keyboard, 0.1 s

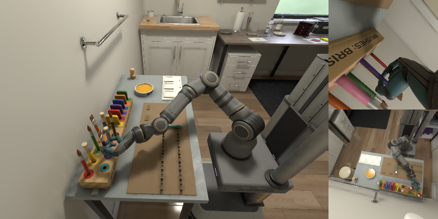R -215 462 325, -99 5 16, -16 -3 -99, 2, tips 14 28 90, 15 47 92, 6 37 53. Base. Camera 577, 1 66 75, 100 -1 0

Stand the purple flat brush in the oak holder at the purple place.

> d4 r1 w1 z2 thumb 0 -1 0
